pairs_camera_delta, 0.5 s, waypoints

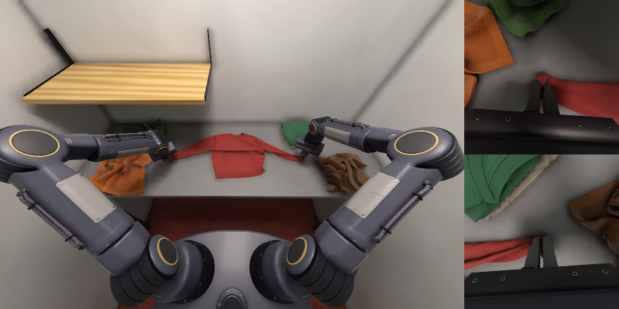R 363 12 799, 5 56 83, 84 43 -34, 5. L -340 11 800, -23 26 94, 84 -43 33, 5. Base. Head 0 52. Camera 1468, 0 -61 -79

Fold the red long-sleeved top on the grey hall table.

R: position x=-13 y=-8 z=-15 rotation rx=+0.0 ry=+0.0 rz=+0.0 grip=-5 | L: position x=+0 y=+0 z=+0 grip=+2 | base forward=+0 left=-1 turn_left=+0.0 | head pan=+0.2 tilt=-0.1
